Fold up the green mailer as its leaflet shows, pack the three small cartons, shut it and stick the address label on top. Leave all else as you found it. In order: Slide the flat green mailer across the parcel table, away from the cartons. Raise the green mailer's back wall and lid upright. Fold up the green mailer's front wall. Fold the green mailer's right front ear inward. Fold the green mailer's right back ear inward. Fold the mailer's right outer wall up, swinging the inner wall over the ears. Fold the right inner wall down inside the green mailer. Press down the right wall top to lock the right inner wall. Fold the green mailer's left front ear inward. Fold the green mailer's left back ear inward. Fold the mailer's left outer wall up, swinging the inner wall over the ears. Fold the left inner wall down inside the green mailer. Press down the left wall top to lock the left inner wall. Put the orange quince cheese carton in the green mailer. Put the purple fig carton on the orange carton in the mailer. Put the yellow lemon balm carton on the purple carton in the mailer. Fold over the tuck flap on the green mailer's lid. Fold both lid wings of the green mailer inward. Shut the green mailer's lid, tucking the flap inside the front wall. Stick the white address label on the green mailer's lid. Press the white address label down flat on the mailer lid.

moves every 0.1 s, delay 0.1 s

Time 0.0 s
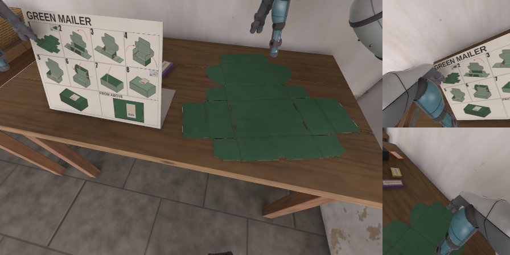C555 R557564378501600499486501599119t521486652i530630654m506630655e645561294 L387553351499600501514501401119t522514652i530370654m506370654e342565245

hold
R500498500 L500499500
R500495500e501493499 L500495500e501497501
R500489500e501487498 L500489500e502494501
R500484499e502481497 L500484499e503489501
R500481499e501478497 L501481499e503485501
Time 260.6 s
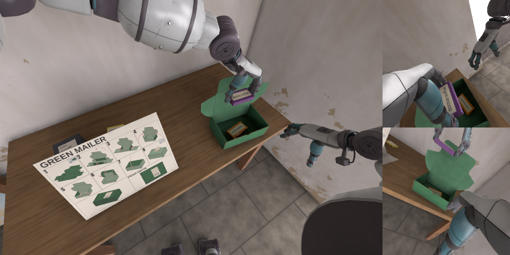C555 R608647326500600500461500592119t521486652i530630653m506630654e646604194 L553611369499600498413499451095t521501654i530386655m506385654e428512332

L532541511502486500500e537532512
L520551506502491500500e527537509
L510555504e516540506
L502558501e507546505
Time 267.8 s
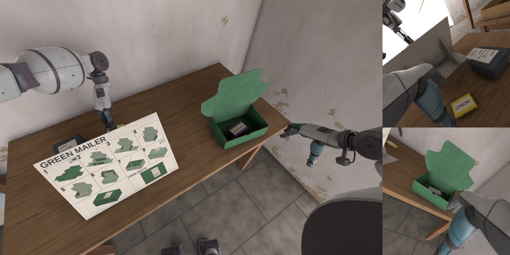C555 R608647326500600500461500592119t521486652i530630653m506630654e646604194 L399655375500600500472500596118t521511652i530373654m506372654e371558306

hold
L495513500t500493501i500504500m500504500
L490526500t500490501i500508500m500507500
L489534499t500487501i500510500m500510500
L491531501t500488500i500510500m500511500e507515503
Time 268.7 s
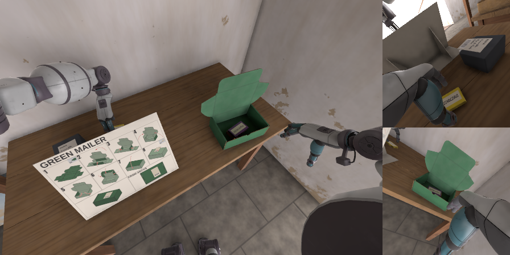C555 R608647326500600500461500592119t521486652i530630653m506630654e646604194 L394676375500600500471500596072t521487653i530396655m506394654e376568308

L500516500t500498500i500505500m500505500
L500512501t500498500i500503500m500504500
L501507500m500499500
Lt500501500m500501500
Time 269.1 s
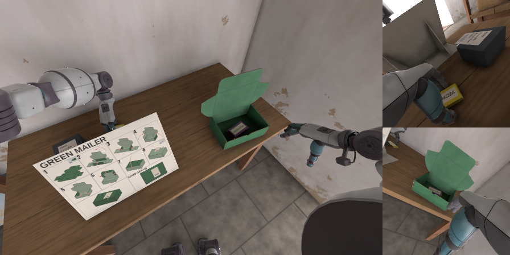C555 R608647326500600500461500592119t521486652i530630653m506630654e646604194 L395680375500600500471500596067t522486653i530399655m506399654e379572308

Lt500498500m500501500
L500501500t500498500i500502500m500502500
Lt500499500
Lt500496500i500505500m500504500
Lt500495500i500505500m500505500
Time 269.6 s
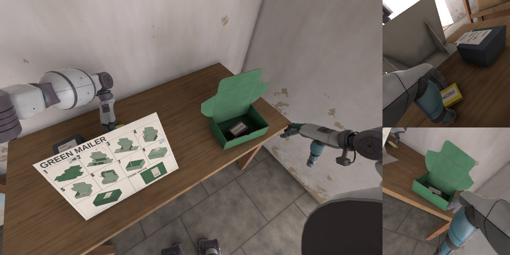C555 R608647326500600500461500592119t521486652i530630653m506630654e646604194 L395680375500600500471500596064t522485653i530401655m506400654e379572308

Li500505500m500505500
Lt500496500i500505500m500505500
Lt500496500i500505500m500505500
Lt500496500i500505500m500505500
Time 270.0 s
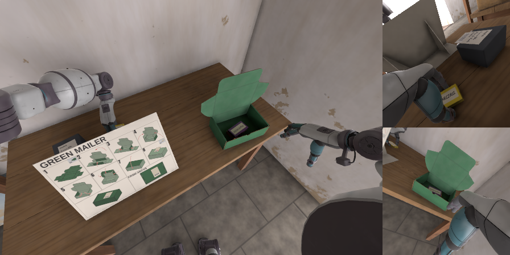C555 R608647326500600500461500592119t521486652i530630653m506630654e646604194 L395680375500600500471500596055t522482654i530407655m506406654e378572308

Lt500495500i500505500m500505500
Lt500495500i500505500m500505500
Lt500499500i500501500m500501500
Lt500495499i500502499
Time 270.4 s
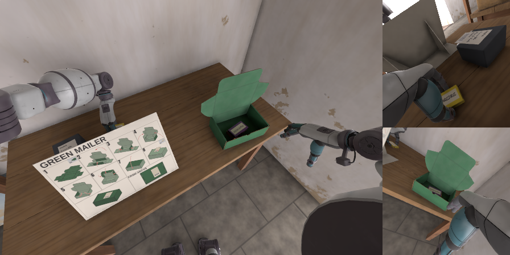C555 R608647326500600500461500592119t521486652i530630653m506630654e646604194 L395680375500600500471500596050t522481654i530411655m506410655e378572308

Lt500491499i500504499m500501499
Lt500488498i500505499m500502499
Lm500503499
Li500506499m500504499
Lt501490499i500507499
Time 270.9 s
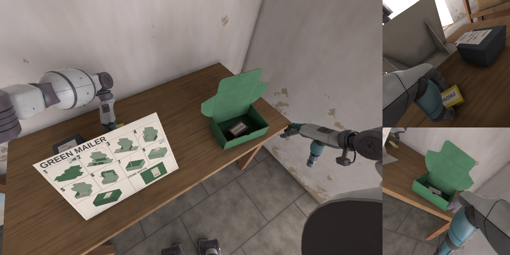C555 R608647326500600500461500592119t521486652i530630653m506630654e646604194 L395680375500600500471500596047t521479653i530412654m506411654e379572308

hold
L500498500
L500484500
L501468501e487480496
L508456502500497500500e485473496
L518455500500493500500e487475496
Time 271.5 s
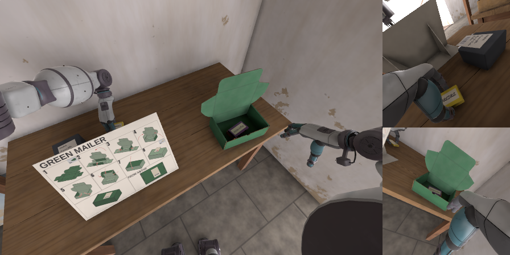C555 R608647326500600500461500592119t521486652i530630653m506630654e647604193 L395671375500600501471499596047t521479653i530412654m506411654e374565307

L533461501499487500500e491482497
L543466504499483499500e495487499
L550475504499481499500e498493501
L551476505500480499500e499493500
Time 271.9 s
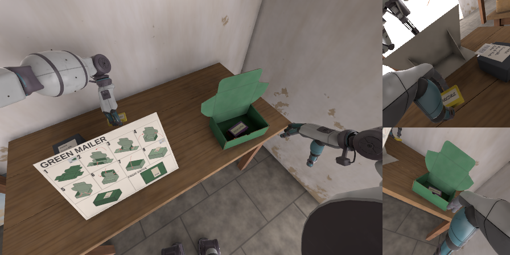C555 R608647326500600500461500592119t521486652i530630653m506630654e646604194 L409656376499600500453500588047t521479653i530412654m506411654e371559306

L553477502500480499500e499493500
L554480499500480499500e499494500
L555483496500481499500e498496500
L555482495500482499500e498495500
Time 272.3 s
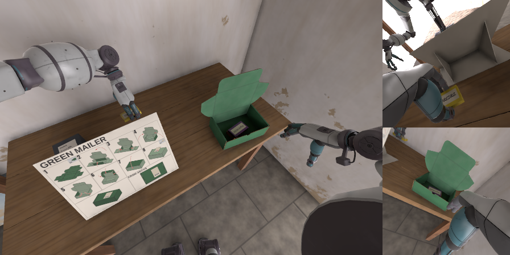C555 R608647326500600500461500592119t521486652i530630653m506630654e646604194 L430648376499600500431499572047t521479653i530412654m506411654e371556306

L555483492500483499500e499495500
L556485489500484499500e500495501
L556486486500485499500e501495502
L556488484500486499500e503495503
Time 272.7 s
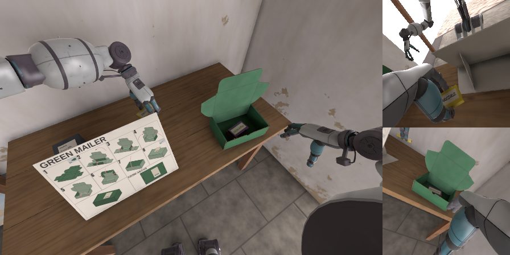C555 R608647326500600500461500592119t521486652i530630653m506630654e646604194 L453641373498600500416499554047t521479653i530412654m506411654e371553307

L555489483500487498500e504495504
L554489482501488498500e507493506
L554492480500489499500e509494508
L554491480500489499500e512493510
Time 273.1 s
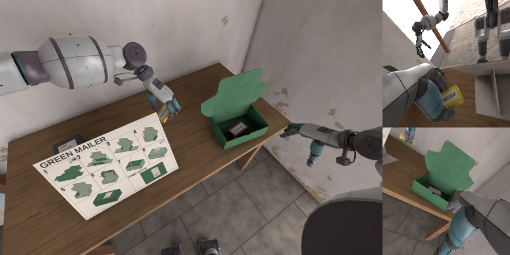C555 R608647326500600500461500592119t521486652i530630653m506630654e646604194 L475636366499600500408499539047t521479653i530412654m506411654e374550310

L555492480500489499500e515492512
L555493480501489499500e518490514
L556494482501488499500e522488517
L557494486500486499500e527484519
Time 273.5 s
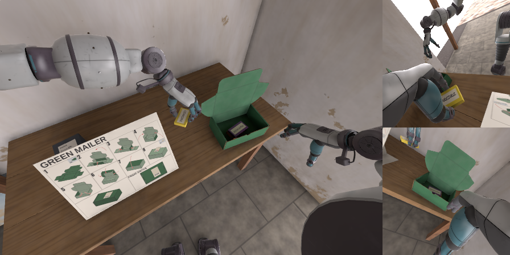C555 R608647326500600500461500592119t521486652i530630653m506630654e646604194 L497633358499600500403499524047t521479653i530412654m506411654e382545316

L558496490500484499500e534481522
L558496495501483499500e540477523
L557500500501482500500e545475523
L556500506501481499500e551471522
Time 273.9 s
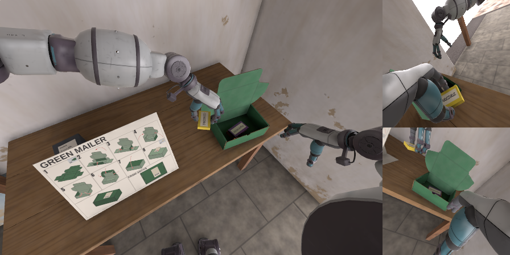C555 R608647326500600500461500592119t521486652i530630653m506630654e646604194 L520631354499600499400499502047t521479653i530412654m506411654e397536325

L552502512501480499500
L547504517501480499500e546491516
L543506522501480500500e537512513
L540508524501480499500
